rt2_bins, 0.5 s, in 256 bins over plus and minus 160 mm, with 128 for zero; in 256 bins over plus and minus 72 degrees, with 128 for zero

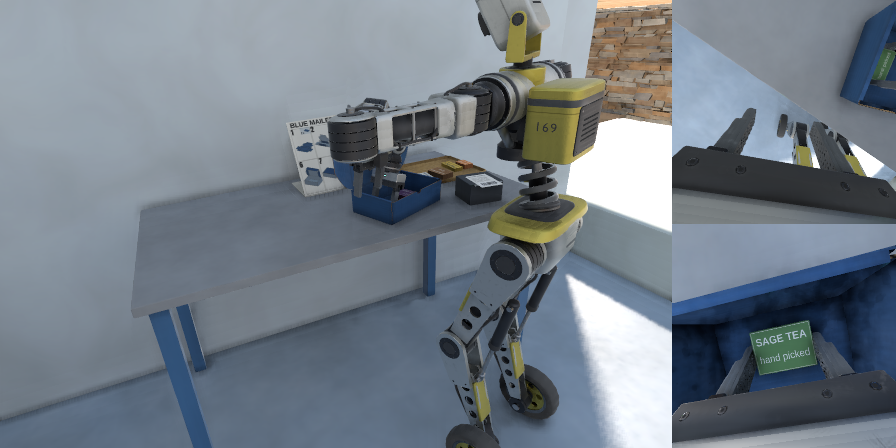R 439 70 22, 0 33 -94, 100 0 0, 68. L 303 277 183, 17 0 -99, 0 -100 0, 70. Base. Camera -431 1036 575, 69 -59 -42, -68 -73 -8

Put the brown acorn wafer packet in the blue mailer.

0 128 128 127 128 128 128 62 128 128 128 128 128 128 92 128 128 128
